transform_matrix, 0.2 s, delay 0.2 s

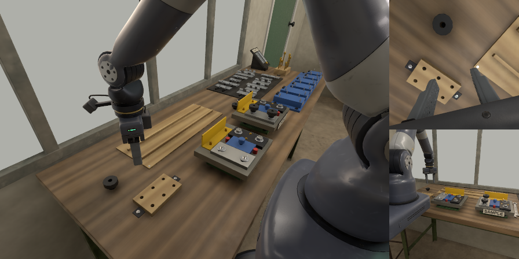R 510 105 100, 0 0 -100, 80 -60 0, 52. Base. Camera 157 352 438, 48 -69 -54, -81 -58 2
matrix: 0.596 0.803 -0.001 0.510 0.803 -0.596 0.005 0.105 0.003 -0.004 -1.000 0.100; gripper: 0.052
base: 0.000 0.000 0.000

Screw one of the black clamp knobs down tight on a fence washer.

matrix: 0.368 0.930 -0.004 0.553 0.930 -0.368 0.007 0.159 0.005 -0.006 -1.000 0.071
